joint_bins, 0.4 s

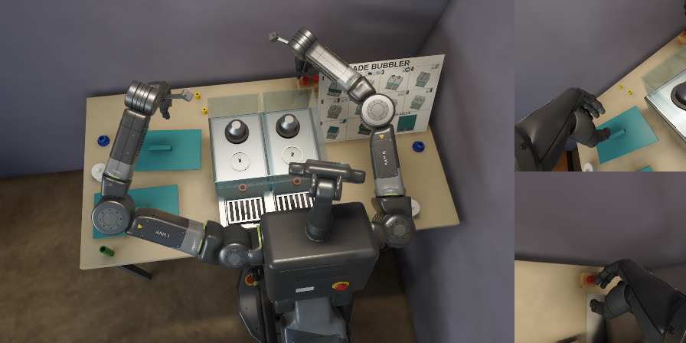R joints 126 3 -107 44 91 -89 70, 698 -72 163, -23 7 -97, 82 -53 -24, 29, tips 15 25 124, 24 69 125, 6 69 125, -10 40 66, -21 39 59. L joints 152 66 -99 94 97 -93 26, 512 378 312, -9 0 -100, -100 4 9, 28, tips 15 -25 125, 21 -68 125, 4 -68 125, -12 -68 122, -28 -71 109. Torso joints 111. Base. Camera -116 192 1343, 36 -5 -93, -12 -99 1

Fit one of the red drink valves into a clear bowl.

115 129 103 132 116 151 163 78 128 128 128 128 128 128 128 128 128 128 128 128 128 128 128 128 128 128 128 128 128 128 74 128 128 128 128 128 128 128 128 128 128 128 128 128 128 128 128 128 128 128
